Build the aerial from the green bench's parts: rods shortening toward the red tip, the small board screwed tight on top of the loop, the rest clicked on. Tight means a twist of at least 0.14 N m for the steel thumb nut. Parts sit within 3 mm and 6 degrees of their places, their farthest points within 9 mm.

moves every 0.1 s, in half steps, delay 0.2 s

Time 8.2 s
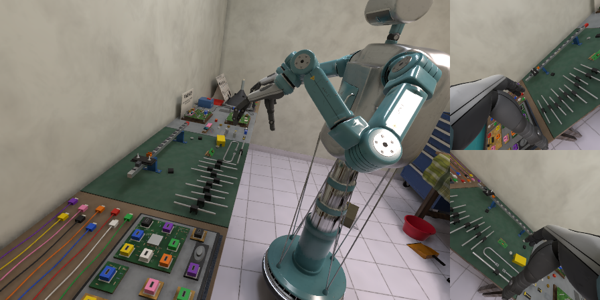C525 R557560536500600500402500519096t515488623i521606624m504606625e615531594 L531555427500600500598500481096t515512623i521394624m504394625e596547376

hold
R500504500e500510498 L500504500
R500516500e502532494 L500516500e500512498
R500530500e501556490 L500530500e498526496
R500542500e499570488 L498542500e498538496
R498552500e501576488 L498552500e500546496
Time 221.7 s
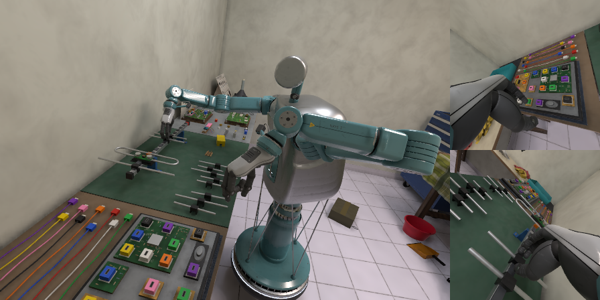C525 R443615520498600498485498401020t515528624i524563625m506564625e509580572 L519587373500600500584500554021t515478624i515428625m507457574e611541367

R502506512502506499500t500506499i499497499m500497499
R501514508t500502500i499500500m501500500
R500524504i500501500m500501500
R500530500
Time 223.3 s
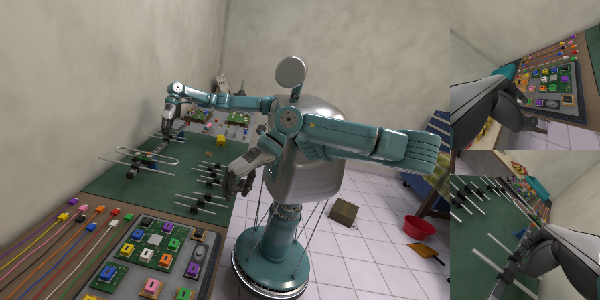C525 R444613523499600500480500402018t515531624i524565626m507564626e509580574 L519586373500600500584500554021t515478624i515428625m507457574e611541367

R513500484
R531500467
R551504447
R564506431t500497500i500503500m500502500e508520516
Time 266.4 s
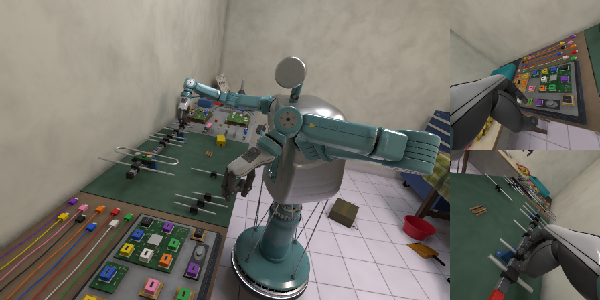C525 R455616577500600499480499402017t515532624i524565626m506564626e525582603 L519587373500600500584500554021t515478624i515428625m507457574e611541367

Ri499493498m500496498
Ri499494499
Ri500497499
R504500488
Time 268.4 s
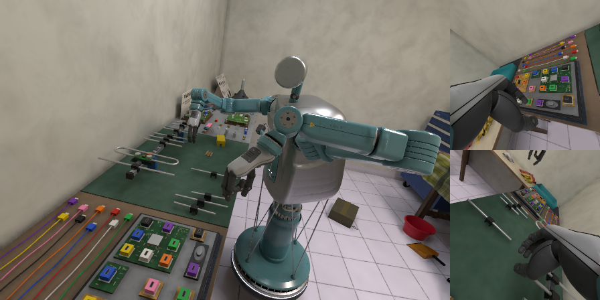C525 R479614507500600501483501401026t515527624i524567625m507567625e516590586 L519586373500600500584500554021t515478624i515428625m507457574e611541367

R538520394
R538522394
R537524392500498500500
R538524394
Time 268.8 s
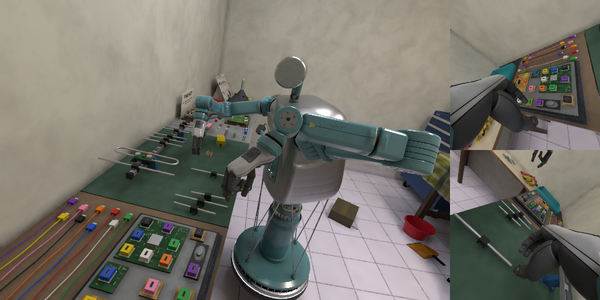C525 R487618485500600500484500401027t515526624i524568625m507568625e511593571 L519586373500600500584500554021t515478624i515428625m507457574e611541367

R538524394
R536524395
R536524395498498501500
R535524399e505488415
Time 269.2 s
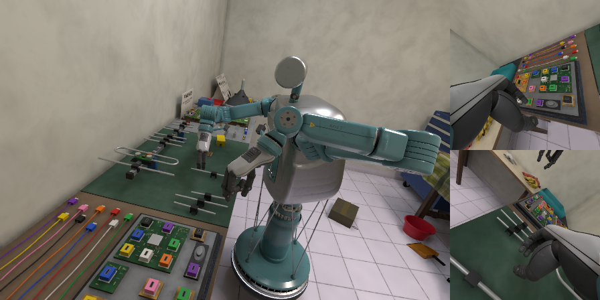C525 R495623463500600501485501401027t515526624i524568625m507568625e510595552 L519586373500600500584500554021t515478624i515428625m507457574e611541367

R534524406e500464425
R525524429e497456446
R514528458e497470469
R504526483e498486490
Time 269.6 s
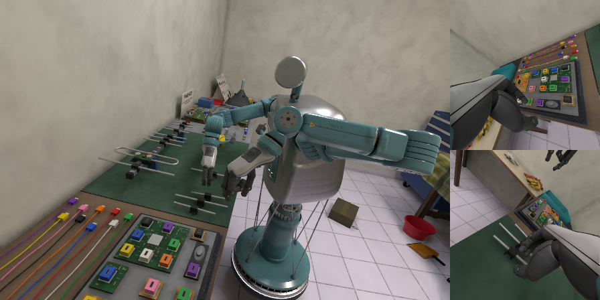C525 R502628442500600501486501401027t515526624i524568625m507568625e511589536 L519586373500600500584500554021t515478624i515428625m507457574e611541367

hold
hold
R501500502500498500500
hold
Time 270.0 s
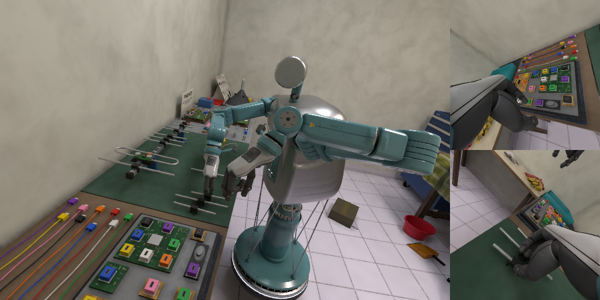C525 R503632439500600500485500401027t515526624i524568625m507568625e510587535 L519586373500600500584500554021t515478624i515428625m507457574e611541367

hold
R496512501
R494524502500502500500
R496528501
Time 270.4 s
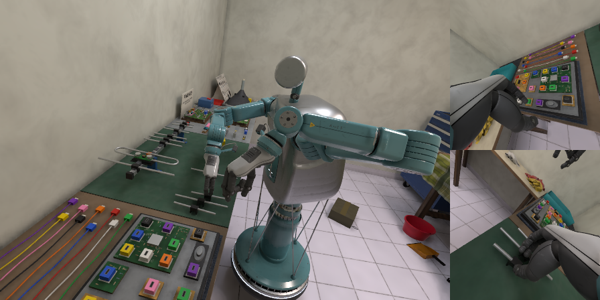C525 R503633439500600500486500401027t515526624i524568625m507568625e510588535 L519587373500600500584500554021t515478624i515428625m507457574e611541367

R498524501
R500516500
hold
hold
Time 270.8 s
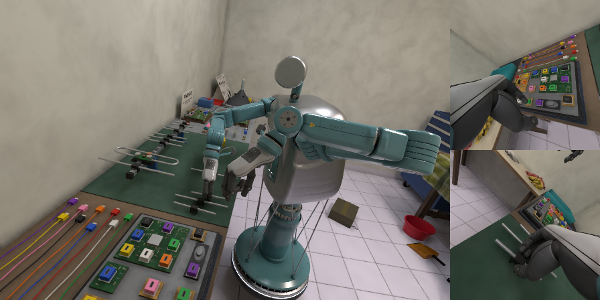C525 R502637439500600500486500401027t515526624i524568625m507568625e511590535 L519587373500600500584500554021t515478624i515428625m507457574e611541367

Rt501502501i500498501m500499501
Rt501504501i500496501m500497501
Rt500504500i500495500m500496501
Rt500506499i500493499m500496500
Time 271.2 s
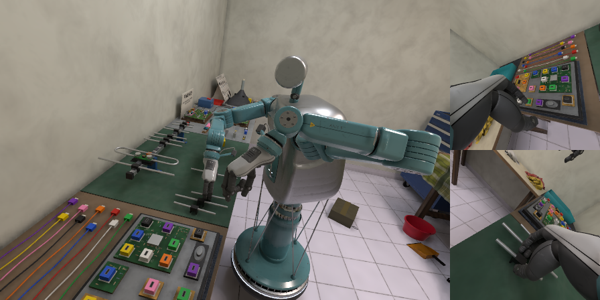C525 R502638439499600500486499401023t515527625i524567626m507565625e511591535 L519587373500600500584500554021t515478624i515428625m507457574e611541367

Rt500505499i500493499m500495500
Rt500499500i500494500m500501500
Rt500504499i499499500m500499500
Rt501514496i498496498m499496498
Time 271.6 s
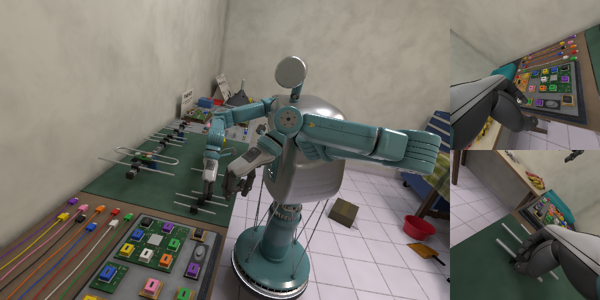C525 R502638439499600500486500401015t515530624i525560626m507560625e511591535 L519586373500600500584500554021t515478624i515428625m507457574e611541367

Rt502522492i498492496m499492496
R498504501t503523492i498490496m499491496
R496500501i498489496
R495488508
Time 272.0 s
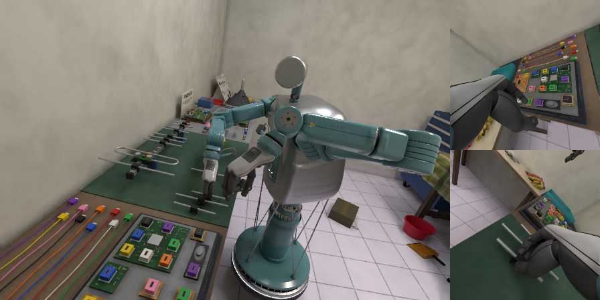C525 R502638439500600500486500401013t515532624i523560625m506560624e511591535 L519586373500600500584500554021t515478624i515428625m507457574e611541367

R492472518t502521492m500490496e487474518
R482462543i499489496e482468543
R473460570e482474566
R464460588500502500500e485480585
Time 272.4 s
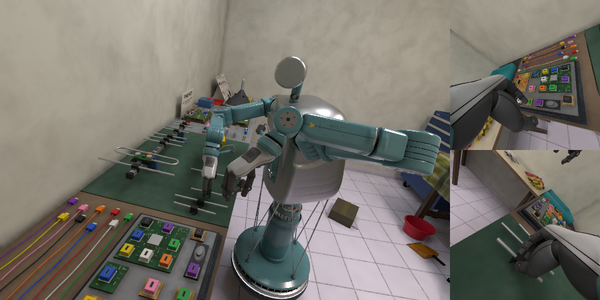C525 R500633443499600500486500401012t515533624i523560625m507560625e509587539 L519587373500600500584500554021t515478624i515428625m507457574e611541367

R461460596e490480589
R460460598e495480589
R460458600e502480587
R460458598e507480583
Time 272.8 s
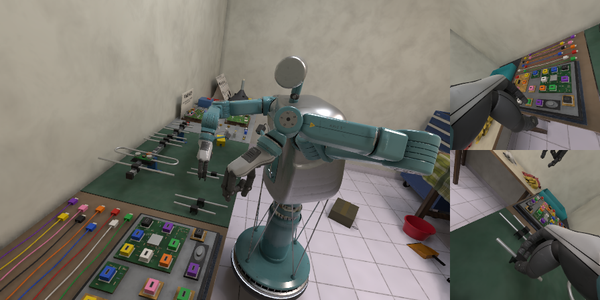C525 R492625463499600500485500401012t515533624i524560625m507560625e507583557 L519586373500600500584500554021t515478624i515428625m507457574e611541367

R460458598502502499500
R460460598
R462460598
R460460598
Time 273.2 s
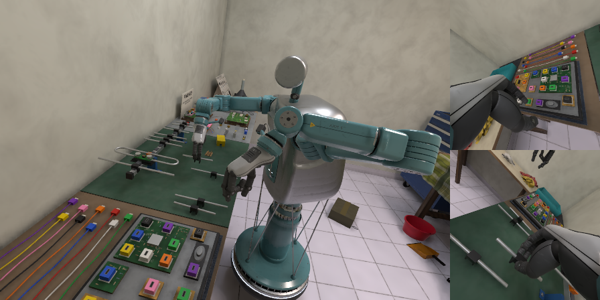C525 R484616483499600500484500401012t515533624i524560625m507560625e509579574 L519587373500600500584500554021t515478624i515428625m507457574e611541367

R460458598500502500500
R460458598
R462458598e523478551
R460460598e523476545
